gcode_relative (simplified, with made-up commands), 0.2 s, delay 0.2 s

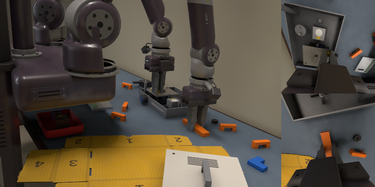R 386 -212 13, 1 0 -100, 99 -10 1, 23. L 380 0 64, 0 -1 -100, -99 10 0, 12. Base. Camera -164 -791 360, 49 82 -31, 87 -50 6

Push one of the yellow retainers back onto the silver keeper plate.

T1 G91 G1 X-0.4 Y0.0 Z0.2 A0.0 B0.0 C0.0 S0.1
T2 G91 G1 X0.1 Y-0.4 Z-4.0 A0.0 B0.0 C0.3 S0.0
